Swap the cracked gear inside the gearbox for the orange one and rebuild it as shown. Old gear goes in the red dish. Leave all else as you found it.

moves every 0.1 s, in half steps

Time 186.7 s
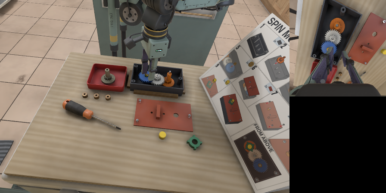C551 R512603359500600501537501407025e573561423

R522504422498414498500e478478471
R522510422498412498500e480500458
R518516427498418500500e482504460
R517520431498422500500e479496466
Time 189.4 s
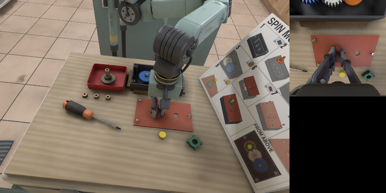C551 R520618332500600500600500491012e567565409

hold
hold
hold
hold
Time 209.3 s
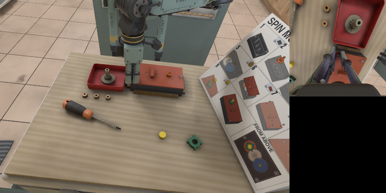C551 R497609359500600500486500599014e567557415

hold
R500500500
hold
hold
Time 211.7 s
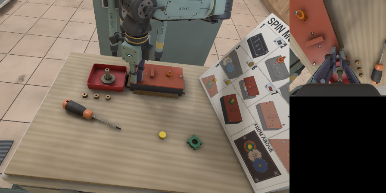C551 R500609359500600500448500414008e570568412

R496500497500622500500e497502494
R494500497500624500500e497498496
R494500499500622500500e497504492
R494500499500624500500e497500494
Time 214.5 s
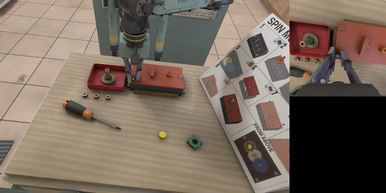C551 R498609361500600500600500505014e569559417

R494500497500380500500e497502492
R494500497500376500500e499506490
R496500497500376500500e497504490
R497500494500380500500e497498494
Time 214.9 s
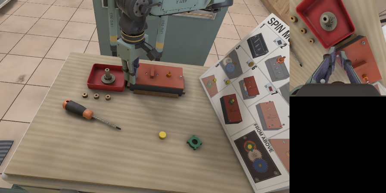C551 R497609361500600500559500581014e568559415

R497500494500378500500e497500494
R499500494500386500500e494488501
R499500496500428500500
R500500498500470500500
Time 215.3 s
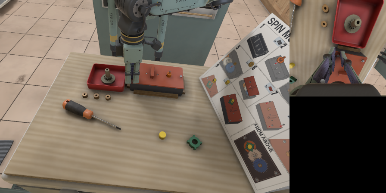C551 R497609359500600500488500599014e567557415

R500500500
hold
R500500500500502500486
hold
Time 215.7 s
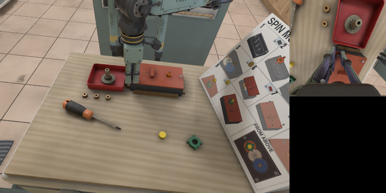C551 R497609359500600500486500599011e567557415

R500500500500500500500
hold
hold
hold
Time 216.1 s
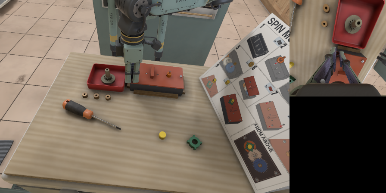C551 R497609359500600500486500599008e567557415

R500500500500508500500
R500500502500550500500
R501500506500596500500e513550480
R503500506500618500500
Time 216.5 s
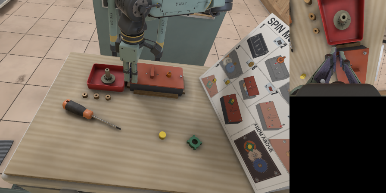C551 R497609360500600500522500598008e568562413

R503500506500620500500
R505500505500620500500e505526491
R505500505500622500500e503498508
R506500503500624500500e503500506
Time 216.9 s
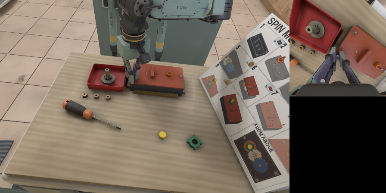C551 R498609361500600500589500545008e570568411

R506500501500624500500e503502504
R506500501500622500500e502504502
R506500499500622500500e502504502
R506498497500622500500e501496504
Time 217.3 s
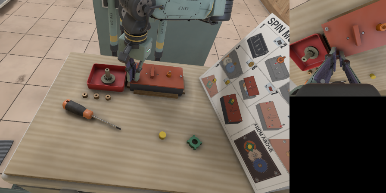C551 R499609361500600500585500447008e571569412

R505498495500622500500e500502500
R503498496500620500500e499504496
R503498494500624498500e498492500
R501498494500626500500e498488502
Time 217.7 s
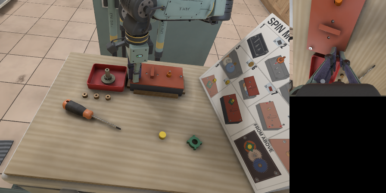C551 R500609360500600500523500403008e571569412

R499498494500620500500e498496498
R499500494500624500500e496492499
R497500494500622500500e497498496
R495498495498622500500e497500496
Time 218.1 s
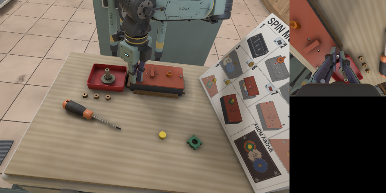C551 R499609359500600500430500429008e570568411

R496498497500624500500e497498496
R496498497500622500500e497504492
R494498499500624500500e497500494
R494500501500622500500e499510492
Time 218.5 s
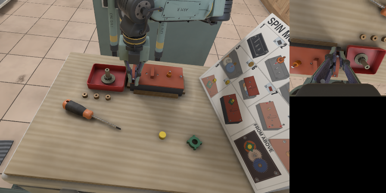C551 R498609358500600500400500510008e569568410

R494498503500616500510
R496498503500574500506
hold
R500500500500504500500
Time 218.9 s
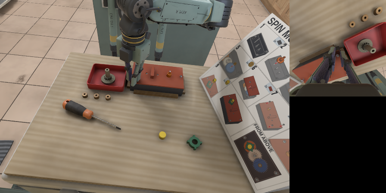C551 R497608358500600500414500551014e569573407

R500502500500492500500
R502502498500450500500
R506500499500404500500e499456524
R508500499500380500500
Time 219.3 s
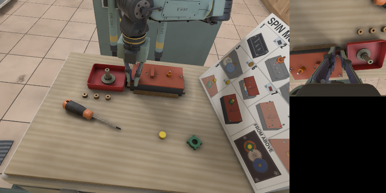C551 R498609358501600500400501507014e569568410

R506500501500378502500e495442535
R506500501500380502500e496458529
R506500503500378500500e500480518
R504500503500378500500e503502504
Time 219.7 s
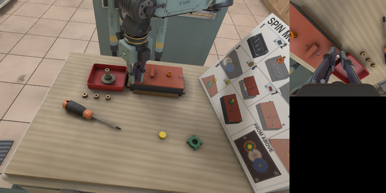C551 R500609359500600500432500426014e569560415

R503500506500378500500e503498506
R501500506500378500500e501494508
R501500506500378500500e503502504
R501500506500376500500e501496508
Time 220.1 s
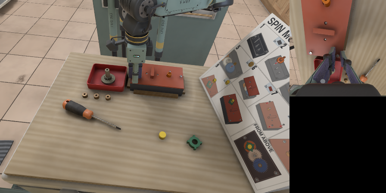C551 R500609360500600500514500401014e569559416

R499500506500378500500e501494506
R497500506500376500500e500500502
R495500505500376500500e500500500
R494500503500378500500e498496500
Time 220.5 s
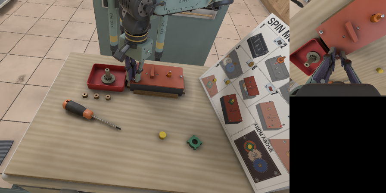C551 R499609361500600500587500450014e569559417

R494500503500378500500e499500496
R494500501500378500500e499502494
R494500499500378500500e499504492
R494500499500378500500e497504492
